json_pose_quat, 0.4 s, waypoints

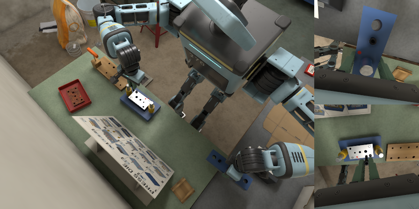R 419 -171 181, -1 -1 -100, 23 -97 1, 12. L 360 387 85, 1 0 -100, 99 11 1, 56. Base. Camera 690 226 938, -34 -29 -89, -72 70 4
{"right": {"position": [0.419, -0.171, 0.181], "rotation": [0.004, 0.993, 0.115, -0.006], "gripper": 0.012}, "left": {"position": [0.360, 0.387, 0.085], "rotation": [0.004, 0.666, 0.746, 0.002], "gripper": 0.056}, "base": [0.000, 0.000, 0.000]}

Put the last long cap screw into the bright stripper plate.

{"right": {"position": [0.420, -0.105, 0.144], "rotation": [0.000, 0.905, 0.426, -0.004], "gripper": 0.009}, "left": {"position": [0.359, 0.386, 0.094], "rotation": [0.005, 0.666, 0.746, 0.003], "gripper": 0.046}}
